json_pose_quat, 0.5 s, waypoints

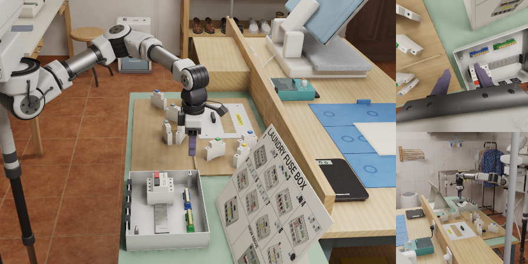R 745 -108 160, 0 0 -100, -9 -100 0, 55. Base. Camera 618 -1263 881, 11 86 -50, 99 -10 4
{"arm": {"position": [0.745, -0.108, 0.160], "rotation": [0.002, 0.999, -0.047, 0.001], "gripper": 0.055}, "base": [0.000, 0.000, 0.000]}

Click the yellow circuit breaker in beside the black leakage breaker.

{"arm": {"position": [0.817, -0.060, 0.161], "rotation": [0.004, 0.927, 0.374, 0.007]}}
